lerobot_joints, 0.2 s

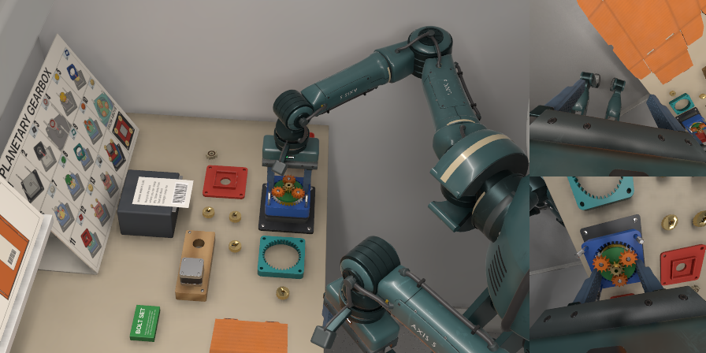R joints 80 122 -89 118 -89 81 -57, 201 -544 65, 0 0 -100, 80 -59 0, 60. L joints 113 1 -88 79 112 -96 79, 410 -73 247, 0 0 -100, 0 -100 0, 110. Torso joints 318. Base. Camera 877 372 1268, -39 -58 -72, -84 54 2
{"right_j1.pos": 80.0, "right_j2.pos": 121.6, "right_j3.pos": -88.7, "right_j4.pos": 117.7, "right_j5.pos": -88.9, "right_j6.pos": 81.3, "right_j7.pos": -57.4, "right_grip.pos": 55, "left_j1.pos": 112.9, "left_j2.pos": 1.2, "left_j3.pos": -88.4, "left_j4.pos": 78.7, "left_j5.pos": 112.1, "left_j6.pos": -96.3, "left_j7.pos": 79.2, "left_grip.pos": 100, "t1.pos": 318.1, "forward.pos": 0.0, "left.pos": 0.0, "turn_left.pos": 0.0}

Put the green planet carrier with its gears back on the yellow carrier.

{"right_j1.pos": 80.0, "right_j2.pos": 121.5, "right_j3.pos": -88.9, "right_j4.pos": 117.7, "right_j5.pos": -88.9, "right_j6.pos": 81.1, "right_j7.pos": -57.4, "right_grip.pos": 68, "left_j1.pos": 112.9, "left_j2.pos": 1.1, "left_j3.pos": -88.4, "left_j4.pos": 78.6, "left_j5.pos": 112.1, "left_j6.pos": -96.3, "left_j7.pos": 79.2, "left_grip.pos": 100, "t1.pos": 318.0, "forward.pos": 0.1, "left.pos": -0.1, "turn_left.pos": 0.0}
